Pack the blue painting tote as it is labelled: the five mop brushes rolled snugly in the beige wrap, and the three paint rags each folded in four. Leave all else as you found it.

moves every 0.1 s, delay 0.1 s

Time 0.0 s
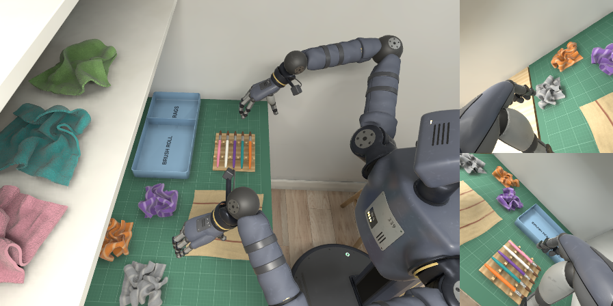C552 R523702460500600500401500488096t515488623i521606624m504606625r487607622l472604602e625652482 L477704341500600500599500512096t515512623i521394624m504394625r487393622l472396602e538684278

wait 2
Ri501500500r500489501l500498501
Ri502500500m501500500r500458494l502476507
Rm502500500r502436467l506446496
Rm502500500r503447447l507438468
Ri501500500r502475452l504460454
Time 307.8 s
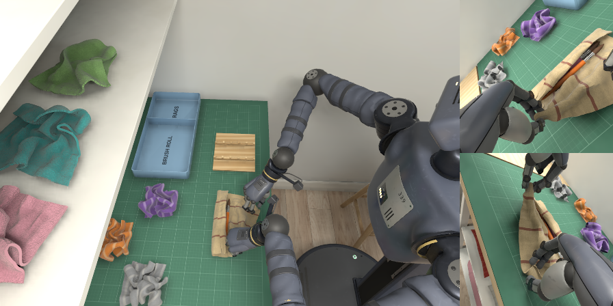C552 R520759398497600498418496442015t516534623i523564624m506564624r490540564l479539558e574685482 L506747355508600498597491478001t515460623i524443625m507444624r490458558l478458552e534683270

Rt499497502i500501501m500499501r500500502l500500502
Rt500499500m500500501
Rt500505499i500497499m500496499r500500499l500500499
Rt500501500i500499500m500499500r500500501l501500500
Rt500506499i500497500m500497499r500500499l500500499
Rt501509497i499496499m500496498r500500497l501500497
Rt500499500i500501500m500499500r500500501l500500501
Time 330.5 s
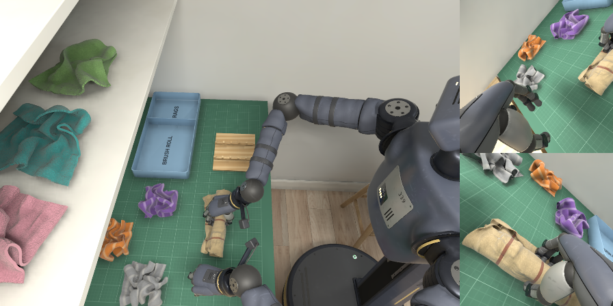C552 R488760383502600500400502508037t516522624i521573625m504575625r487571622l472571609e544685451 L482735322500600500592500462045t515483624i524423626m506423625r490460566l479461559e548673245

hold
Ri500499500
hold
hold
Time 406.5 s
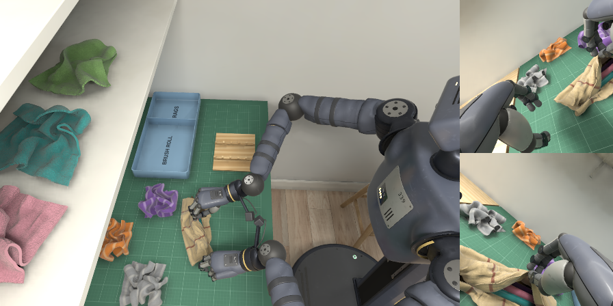C552 R469743380453588492413452486000t515541623i524553625m506551624r490542557l478541552e550691457 L486745338474596507596526504043t515482625i524424625m506424625r490460566l478461560e542689258

R488492499
R487491499500500499500
R488492499
R488492499500500499500
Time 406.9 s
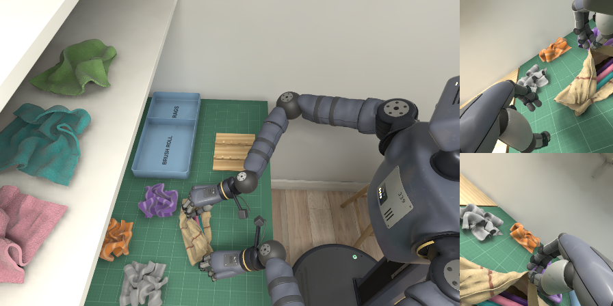C552 R464739380455589493412454485000t515541623i524553625m506551624r490542557l478541552e548688455 L486745338474596507596526504043t515482625i524424625m506424625r490460566l478461560e542689258

R487492499500500498500
R487492499
R487492499500500499500e493490493
R488492499
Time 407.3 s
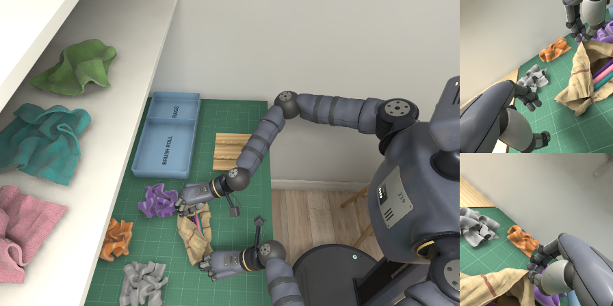C552 R459736379457590493411456485000t515541623i524553625m506551624r490542557l478541552e545685452 L486745338474596507596526504043t515482625i524424625m506424625r490460566l478461560e542689258

R489493499500500499500
R493496499
hold
hold
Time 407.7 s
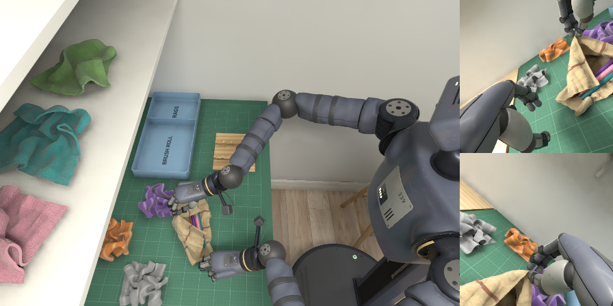C552 R454733379458591493411458485000t515541623i524553625m506551624r490542557l478541552e543682450 L486745338474596507596526504043t515482625i524424625m506424625r490460566l478461560e542689259

hold
hold
R493502499500500501500
R486504497500500503500
R484505496500500504500
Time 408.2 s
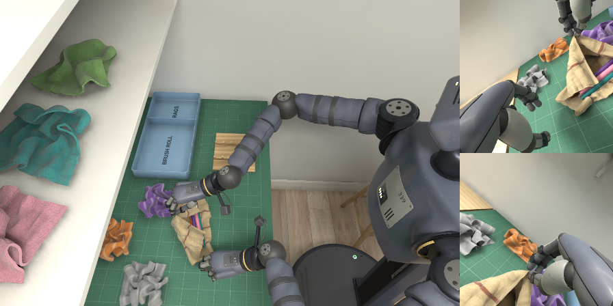C552 R452734379457590493411456485000t515541623i524553625m506551624r490542557l478541552e543682449 L486745338474596507596526504043t515482625i524424625m506424625r490460566l478461560e542689259

R484504496499500504500
R484503496499500504500
R484504496499500504500
R484505497500500504500e496505486
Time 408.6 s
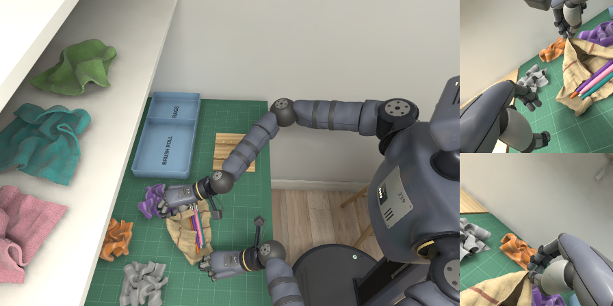C552 R445735377452587492414451486000t515541623i524553625m506551624r490542557l478541552e541686444 L486745338474596507596526504043t515482625i524424625m506424625r490460566l478461560e542689258

R484505497500500504500
R485505497499501504500
R486508497499501503500
R487508497499500503500
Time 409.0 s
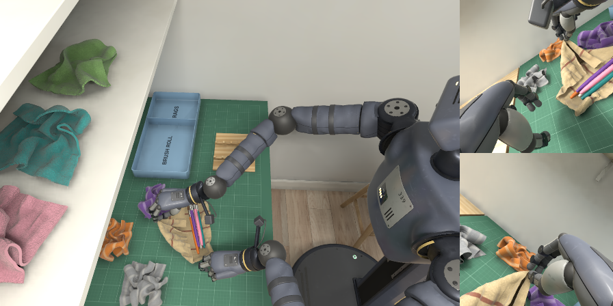C552 R438738376447585492416447487000t515541623i524553625m506551624r490542557l478541552e540689438 L486745338474596507596526504043t515482625i524424625m506424625r490460566l478461560e542688259

R488509498500500504500
R489510499499500504500
R489509498499500504500
R489510499500500503500
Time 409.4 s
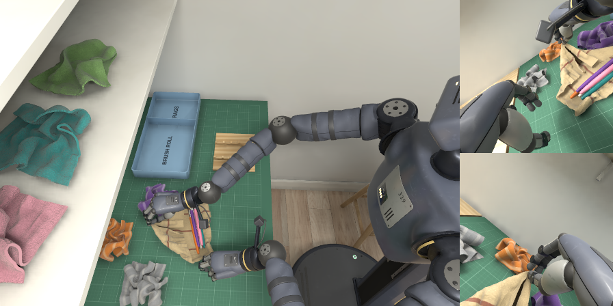C552 R432742375443582491419442487000t515541623i524553625m506551624r490542557l478541552e540694432 L486745338474596507596526504043t515482625i524424625m506424625r490460566l478461560e542688259

R489510498500500503500
R489510498499500504500
R488509498499500504500
R488510499499500504500
